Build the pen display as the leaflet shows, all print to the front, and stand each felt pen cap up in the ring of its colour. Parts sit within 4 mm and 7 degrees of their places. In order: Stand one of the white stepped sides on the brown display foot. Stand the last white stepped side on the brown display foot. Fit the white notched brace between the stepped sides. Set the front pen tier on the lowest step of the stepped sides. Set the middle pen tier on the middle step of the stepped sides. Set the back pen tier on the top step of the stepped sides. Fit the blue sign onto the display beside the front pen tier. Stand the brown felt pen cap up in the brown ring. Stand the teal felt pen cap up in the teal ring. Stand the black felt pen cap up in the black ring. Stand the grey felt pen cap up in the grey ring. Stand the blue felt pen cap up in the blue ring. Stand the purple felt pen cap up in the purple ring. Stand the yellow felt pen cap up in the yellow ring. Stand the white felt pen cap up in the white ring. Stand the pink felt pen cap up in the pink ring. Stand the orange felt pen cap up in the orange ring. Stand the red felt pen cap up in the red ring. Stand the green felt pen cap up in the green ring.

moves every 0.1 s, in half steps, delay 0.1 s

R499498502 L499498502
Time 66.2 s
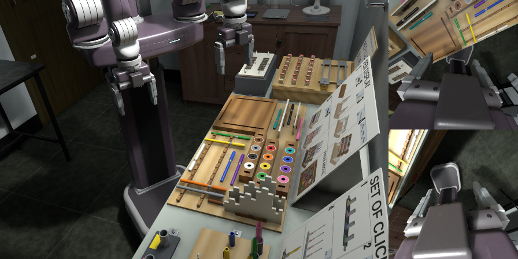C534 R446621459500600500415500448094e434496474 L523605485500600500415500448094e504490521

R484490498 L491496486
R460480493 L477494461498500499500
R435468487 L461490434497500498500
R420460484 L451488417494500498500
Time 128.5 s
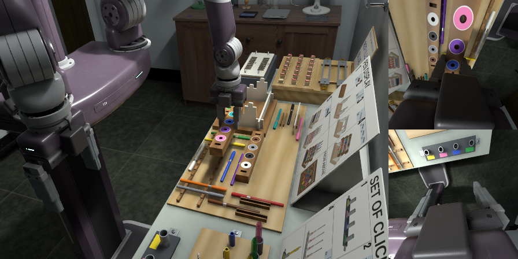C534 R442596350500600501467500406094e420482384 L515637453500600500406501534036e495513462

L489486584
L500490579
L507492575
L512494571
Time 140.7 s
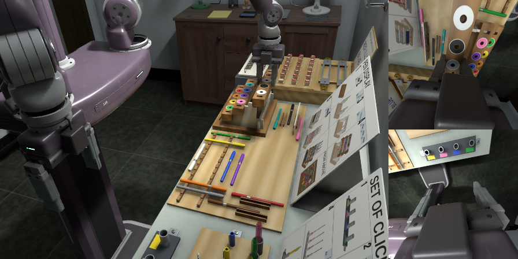C534 R442596350500600500467500406094e420482384 L549626499500600500406500535036e506514493

L505522550
L501516527
L498504509
hold
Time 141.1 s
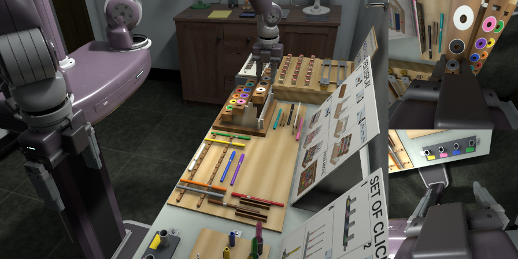C534 R442596350500600500467500406094e420482384 L550630508500600500406500535036e507518500

hold
hold
hold
L487500505
L473502509
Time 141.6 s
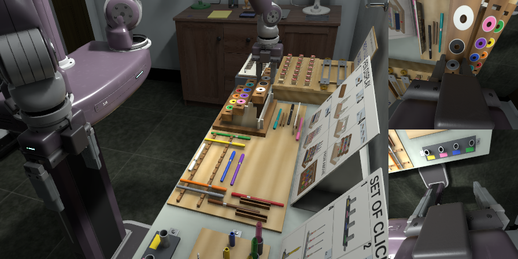C534 R442596350500600500467500406094e420482384 L550630508500600501406500534036e507517500

L468500511
L470500510
L481502507
L492504502
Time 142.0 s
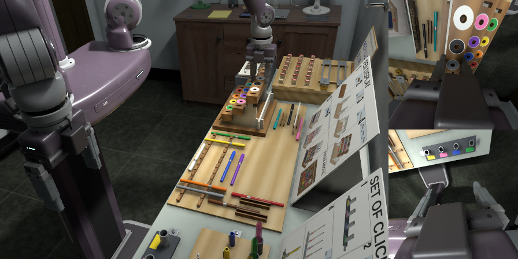C534 R442596350500600500467500406094e420482384 L545630510500600500406500534036e505516502

L498504501
L498506501
L498506501
L498506501
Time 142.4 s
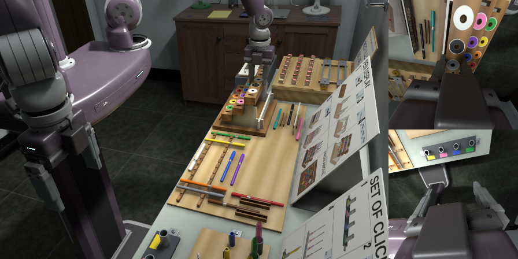C534 R442596350499600500467500406094e420482384 L544632510500600500406500535036e506517502

hold
hold
hold
hold
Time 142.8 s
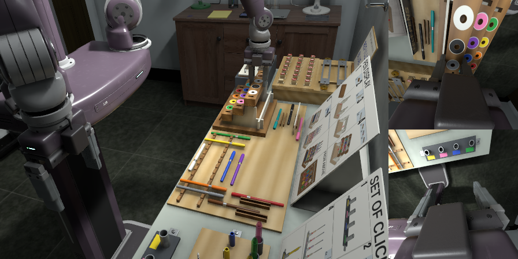C534 R442596350500600500467500406094e420482384 L544633510500600500406500534036e506517502

hold
L496496499
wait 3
L498504499
L498510499
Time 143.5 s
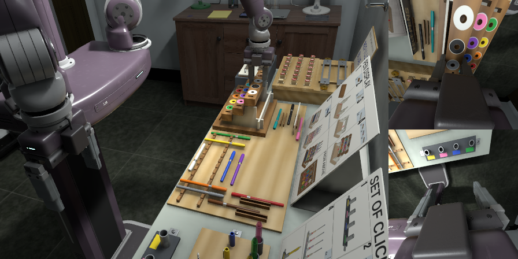C534 R442596350500600500467500406094e420482384 L544633510500600500406500534036e506517502

L498512501
L498508501500500500500
hold
hold
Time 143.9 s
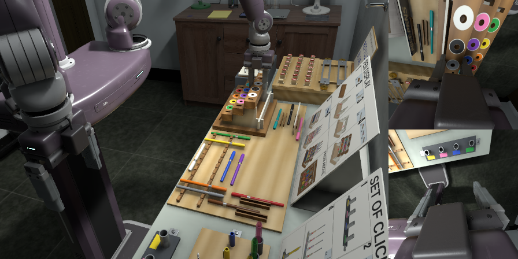C534 R442596350500600500467500406094e420482384 L544635510500600501406500534036e507519502

hold
L498500501500500500510
L498500501500500500508
hold
hold
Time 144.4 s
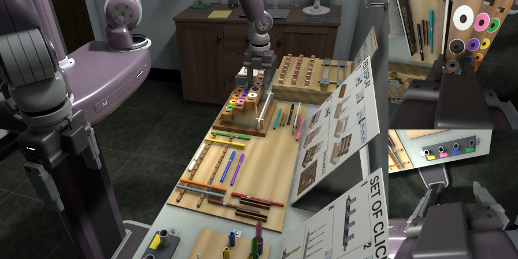C534 R442596350500600500467500406094e420482384 L544636510500600501406499534045e507519502

hold
hold
L498470501
L503442497500500500472
L533440485
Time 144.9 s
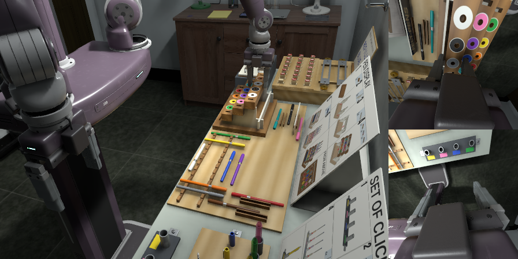C534 R442596350499600500467500406094e420482384 L544632510500600501406500534044e506518502

L563460471
L583496462
L590528458498500501500
L586554459
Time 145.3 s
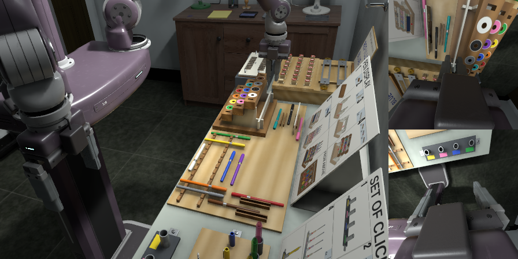C534 R442596350500600500467500406094e420482384 L558627504499600501406499534016e509518498

L579568461
L566576466
L551576472
L530568482
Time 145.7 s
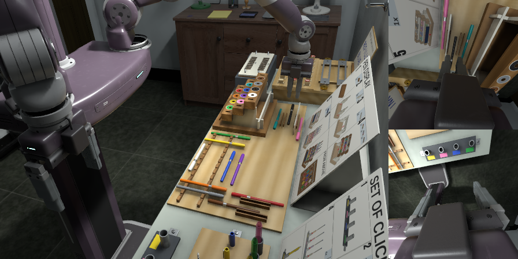C534 R442596350500600500467500406094e420482384 L573639497498600501406498534016e518539493

L514554490
L503530497
L498510501
hold
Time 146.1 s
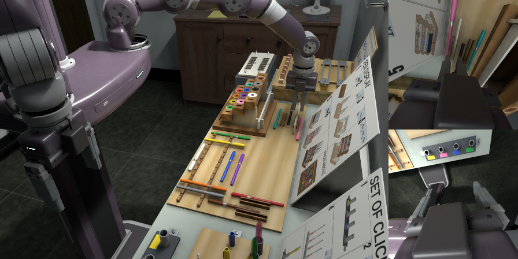C534 R442596350500600500467500406094e420482385 L577651495499600500406499534016e520554492

hold
hold
L500512500
L501524502502500501500
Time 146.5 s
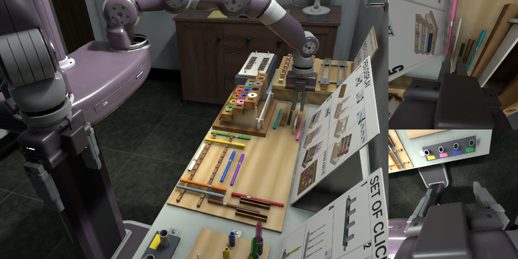C534 R442596350500600500467500406094e420482384 L577651495500600500406500534016e520554492

L499524502
L498516501
L498510501
L498504501
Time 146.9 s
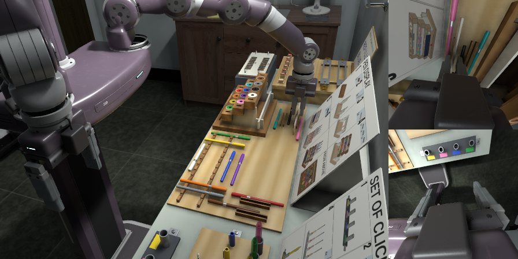C534 R442596350500600500467500406094e420482384 L577656495499600501406498534016e521559492

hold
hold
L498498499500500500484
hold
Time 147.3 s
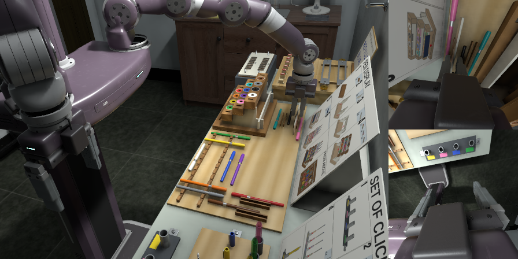C534 R442596350500600500467500406094e420482384 L577657495499600501406498534014e521560492

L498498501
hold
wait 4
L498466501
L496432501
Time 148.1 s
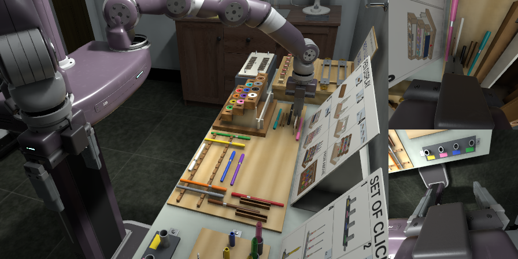C534 R442596350500600500467500406094e420482384 L577656495499600501406498534003e521560492

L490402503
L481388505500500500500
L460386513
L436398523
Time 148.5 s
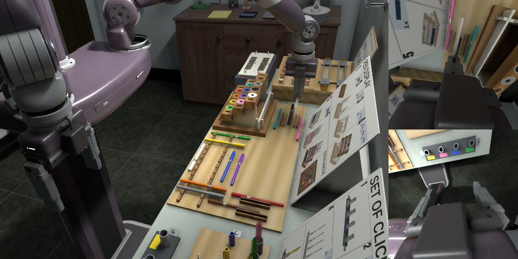C534 R442596350499600500467500406094e420482384 L575636496500600501406500534004e519542492

L415418533
L401438539
L391458541
L386474540499500502500
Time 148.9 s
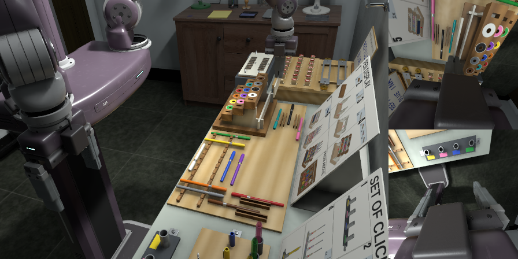C534 R442596350499600500467500406094e420482384 L557620502500600501406500534003e509517496

L385488541497500503500
L386500540497500503500
L390516539497500503500
L396530538497500503500
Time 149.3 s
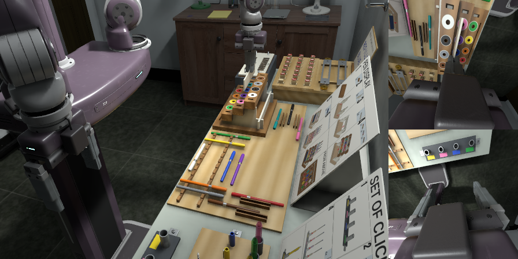C534 R442596350499600500467500406094e420482384 L534619510500600499406500534003e497505501

L406550535
L421568529496500501500
L448588516
Re500502500 L477598506e549574530
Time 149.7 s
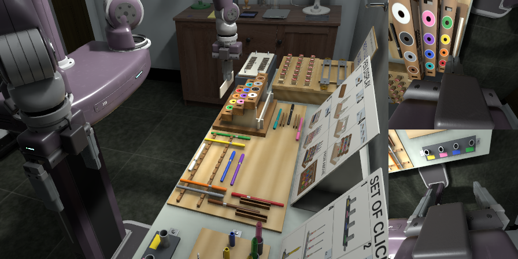C534 R442596350500600500467500406094e420482384 L516631517499600495406500534003e493507509

L496586501500500500500
L502564499
L499534498
hold
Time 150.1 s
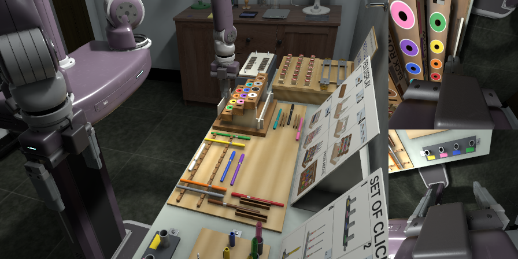C534 R442596350499600500467500406094e420482384 L515648517498600495406500535003e502521513

hold
hold
L500498500
hold
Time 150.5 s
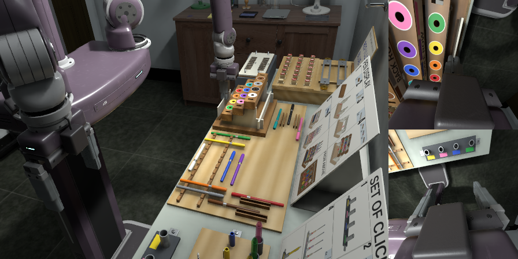C534 R442596350500600500467500406094e420482384 L514648517499600495406500535003e502523513

hold
hold
L499506498
L499514498
L499514498
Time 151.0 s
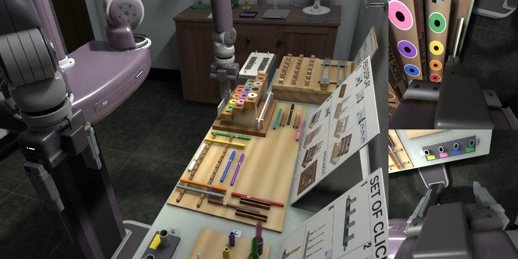C534 R442596350500600500467500406094e420482384 L515648517499600495406500535003e502523513

L500508500
L500506500496500501500
hold
L500504500
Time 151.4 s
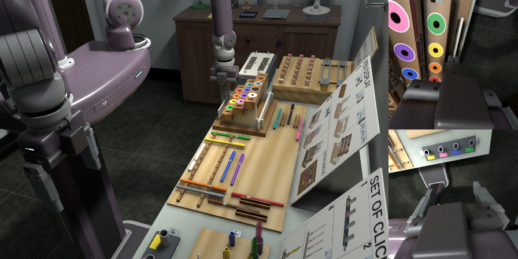C534 R441596350500600500467500406094e420482384 L515651516499600496406500534003e503525513

hold
hold
hold
L502502499
L504500499
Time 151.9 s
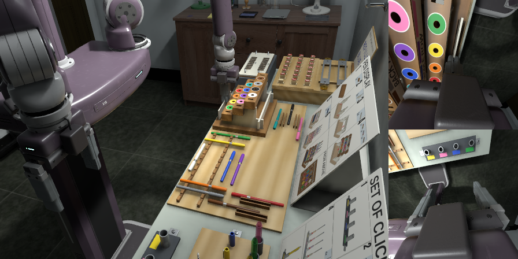C534 R442596350500600500467500406094e420482384 L515651516499600496406501534003e503525513

L506500500
L506502500
L503500505
L503502510501500498500
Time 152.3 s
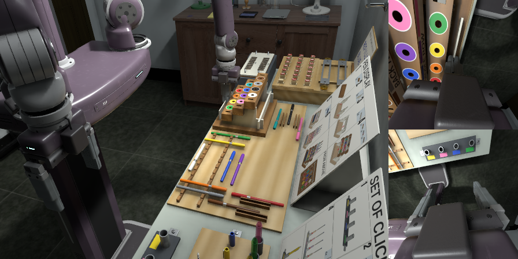C534 R442596350500600500467500406094e420482384 L516651516498600494406500534003e503526514

L502506508505500497500
L501508502507500496500
L501506502
hold
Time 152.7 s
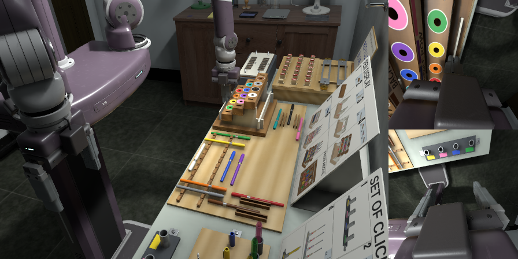C534 R441596350500600500467500406094e420482384 L516652517499600497406500534003e504527514

hold
hold
L501504502505500497500
L500510500
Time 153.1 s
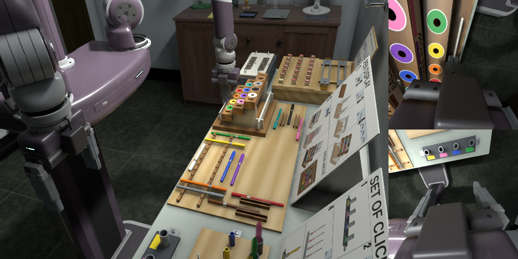C534 R442596350500600500467500406094e420482384 L516653517499600497406500534003e504527513

L500510500504500499500
L498508501
hold
L498506501
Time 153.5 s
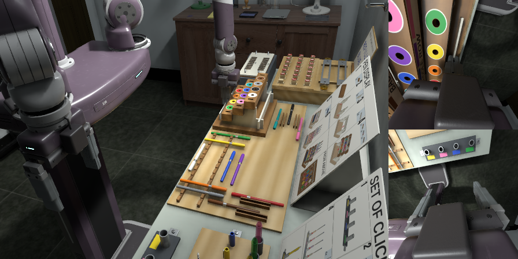C534 R441596350500600500467500406094e420482384 L516654517499600498406500534003e506528513

hold
hold
hold
L498500501
L498492501500500500500
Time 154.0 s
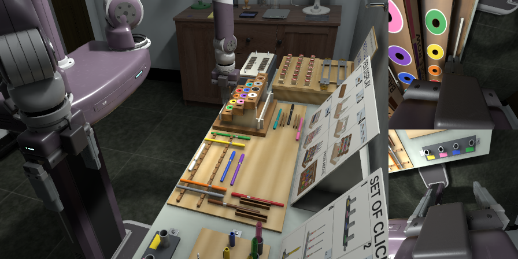C534 R441596350500600500467500406094e420482384 L516654517500600499406500534003e506528513

L498486501
L498480501
L495474497496500501500
L493472496492500502500
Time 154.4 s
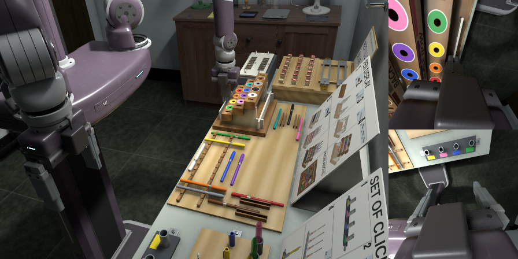C534 R442596350500600500467500406094e420482384 L516651517499600498406500534003e505525513

L495480495
L497492497496500501500
hold
hold
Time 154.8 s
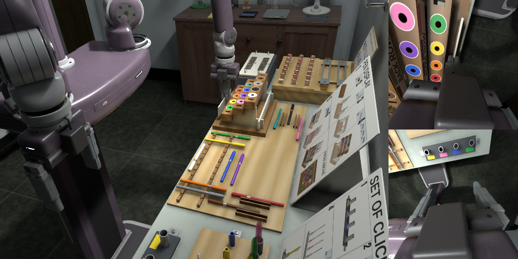C534 R442596350500600500467500406094e420482384 L515648516498600494406500534003e502522513

hold
hold
L498506501
L498514501
L498514501
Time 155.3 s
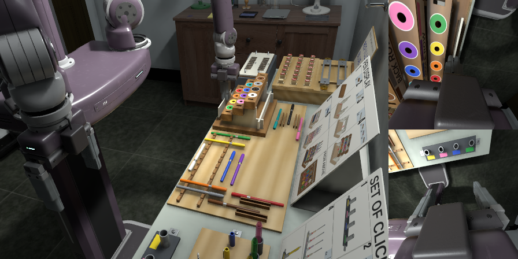C534 R442596350500600500467500406094e420482384 L515649516498600494406500534003e502523514

L499510498
L499506498500500500500
hold
hold
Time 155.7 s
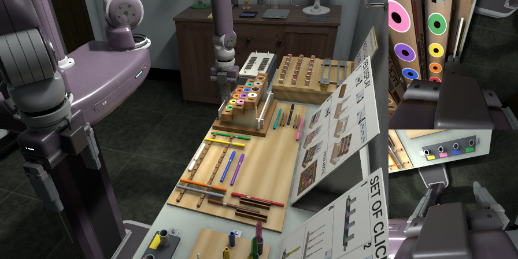C534 R441596350500600500467500406094e420482384 L515651516499600496406500534003e503525513

L502500499
L504498499
L506500498
L506500500
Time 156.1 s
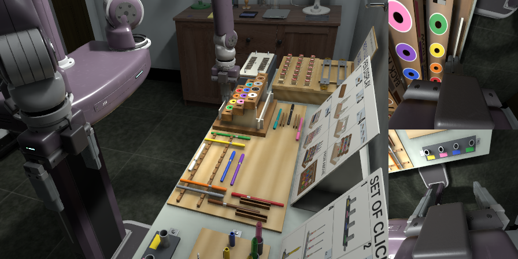C534 R442596350500600500467500406094e420482384 L515651516498600495406500534003e503525513

L506500507
L505502511501500498500
L502506508505500495500
L501508502507500494500
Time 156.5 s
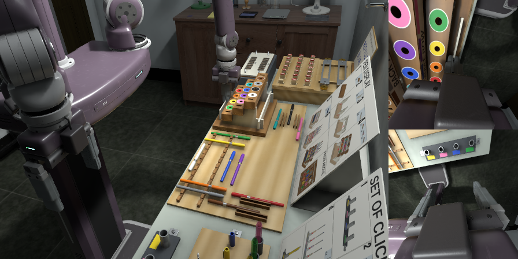C534 R442596350500600500467500406094e420482384 L516652517498600495406500534003e504526514

L501506502
hold
hold
hold
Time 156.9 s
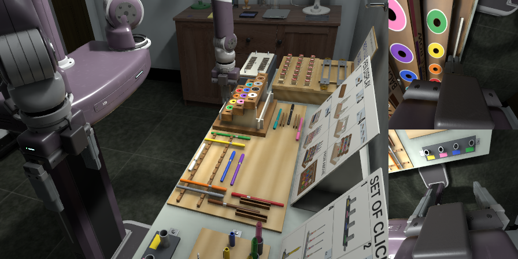C534 R442596350500600500467500406094e420482384 L516653517500600497406501534003e504527513

L501504502504500499500
L500508500506500498500
L500510500
L498506501
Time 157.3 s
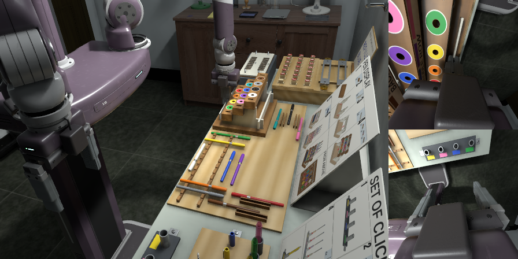C534 R442596350500600500467500406094e420482384 L516654517500600499406500534003e506527513

L498504501503500497500
L498504501
hold
hold
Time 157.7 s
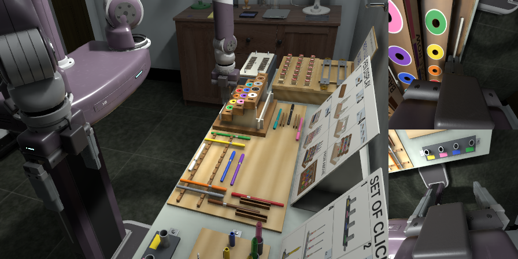C534 R441596350500600500467500406094e420482384 L516654517500600499406500534003e506528513

L498504501502500499510
L498504501502500499506
hold
hold
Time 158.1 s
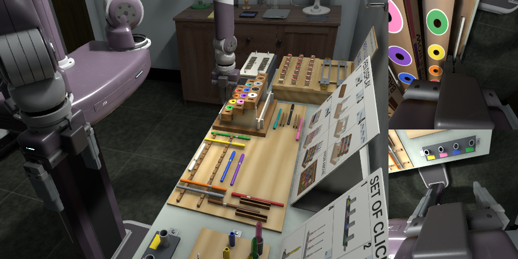C534 R442596350500600500467500406094e420482384 L516654517500600500406500534008e507528513

hold
hold
L491470496
L481438491500502500500
L460420473502506499500
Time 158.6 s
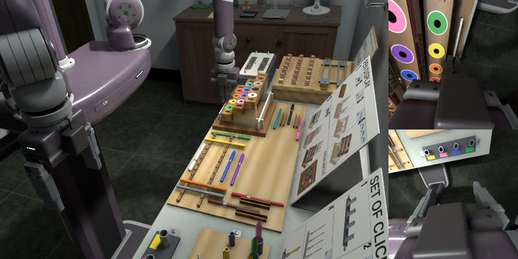C534 R442596350500600500467500406094e420482384 L516652517500600500406500534008e506525513

L436418455502512499508
Re500502500 L430430440500520500500e441432447
L435448432500526500500e444450442
Re501498496 L447464431500530500500e454464442
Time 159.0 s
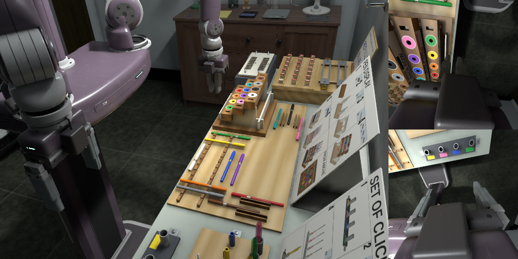C534 R442596350499600500467500406094e420482384 L504635507502600501410501544016e497509505

L458474435501530502500e464474441
L468482440501532502500e475482445
L475486443500532500500e480486449
L479488445498532501500e483488453
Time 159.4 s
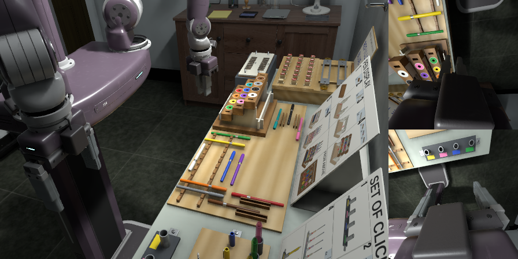C534 R442596350499600500467500406094e420482384 L496630495502600502421500561016e490503493

L482492447498532501500
L486494448500532500500
L488496447500534500500
L490496447500534500500
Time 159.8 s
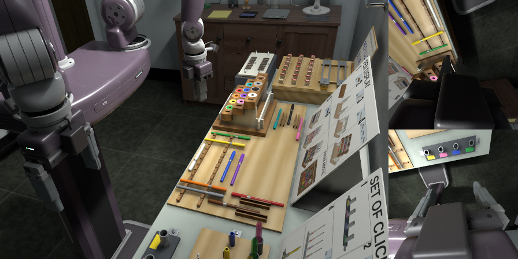C534 R442596350500600500467500406094e420481384 L493629482503600502439500579016e488502483

L494498446498532499500
L494500444498532499500
L494502444499534498500
L497502441499534498500
